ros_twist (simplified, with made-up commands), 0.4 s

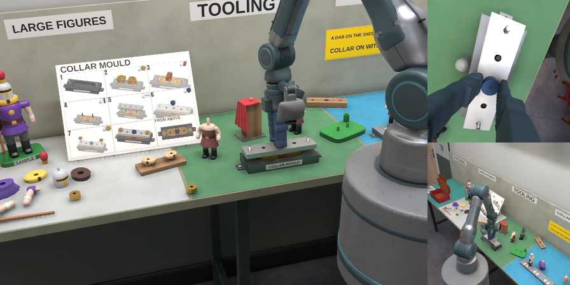R 413 102 68, -14 2 -99, -97 22 14, 28. Base. Camera -608 779 691, 81 -37 -45, -44 -90 -5

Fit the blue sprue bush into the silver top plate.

twist: {linear: {x: 0.000, y: 0.000, z: -0.002}, angular: {x: 0.00, y: 0.00, z: 0.00}}
gripper: {position: 0.038}
cmd_vel: {linear: {x: 0.000, y: 0.000}, angular: {z: 0.000}}
